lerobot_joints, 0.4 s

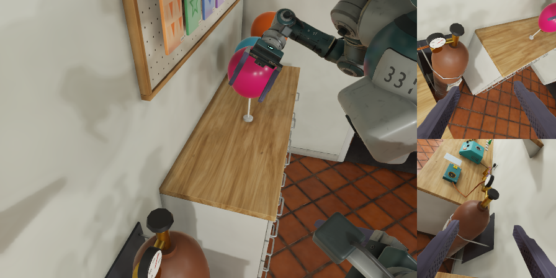R joints -45 14 80 118 -73 93 -97, 152 -370 1468, 75 40 -53, 64 -63 43, 80. L joints 67 40 -55 82 -70 87 -26, 367 79 1516, -14 -69 -71, -87 -26 43, 80. Torso joints 1069. Camera 546 186 1851, -34 -69 -63, -89 46 -2
{"right_j1.pos": -44.5, "right_j2.pos": 14.1, "right_j3.pos": 79.6, "right_j4.pos": 118.0, "right_j5.pos": -73.0, "right_j6.pos": 92.8, "right_j7.pos": -97.4, "right_grip.pos": 100, "left_j1.pos": 67.0, "left_j2.pos": 39.9, "left_j3.pos": -55.1, "left_j4.pos": 82.1, "left_j5.pos": -69.9, "left_j6.pos": 86.6, "left_j7.pos": -26.0, "left_grip.pos": 100, "t1.pos": 1069.2}

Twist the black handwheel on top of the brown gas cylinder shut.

{"right_j1.pos": -44.6, "right_j2.pos": 14.2, "right_j3.pos": 79.9, "right_j4.pos": 118.2, "right_j5.pos": -72.7, "right_j6.pos": 92.9, "right_j7.pos": -97.0, "right_grip.pos": 100, "left_j1.pos": 67.2, "left_j2.pos": 39.9, "left_j3.pos": -55.0, "left_j4.pos": 82.2, "left_j5.pos": -69.8, "left_j6.pos": 86.8, "left_j7.pos": -25.8, "left_grip.pos": 100, "t1.pos": 1060.2}
